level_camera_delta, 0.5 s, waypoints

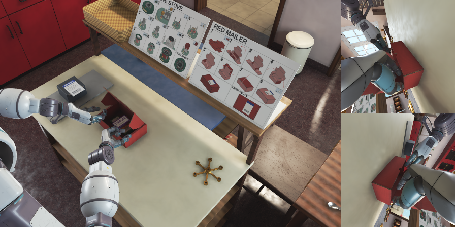R -226 1201 894, 67 40 62, -70 7 71, 14, tips 22 34 153, 23 82 155, 9 55 93. L -370 1205 1042, 59 41 69, -75 -3 66, 23, tips 21 -36 153, 30 -80 155, 6 -80 154. Base. Camera 1302, 0 76 65, 100 0 0

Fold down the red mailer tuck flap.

R483489448491501511510t500492500i499508499m500500500 L457476478488493504514t500508500i500492500m500492500 B500500500
